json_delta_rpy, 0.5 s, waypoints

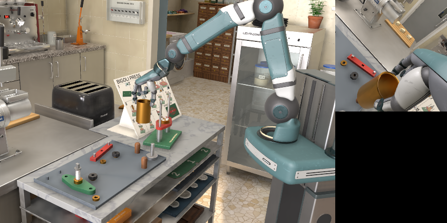R 482 -296 247, 0 0 -100, 80 -60 0, 33, tips 15 14 124, 15 80 125, 6 45 63. Base. Camera 754 992 670, -26 -91 -33, -96 26 6

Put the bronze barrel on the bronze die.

{"arm": {"position": {"x": -106.4, "y": -135.4, "z": 92.6}, "rotation": {"roll": 0.0, "pitch": 0.4, "yaw": -18.5}, "grip": 0.19, "thumb": {"thumb_x": 0.7, "thumb_y": 21.4, "thumb_z": -3.2}, "index": {"index_x": 1.9, "index_y": -21.8, "index_z": -3.9}, "middle": {"middle_x": 0.0, "middle_y": 0.1, "middle_z": 0.0}}}
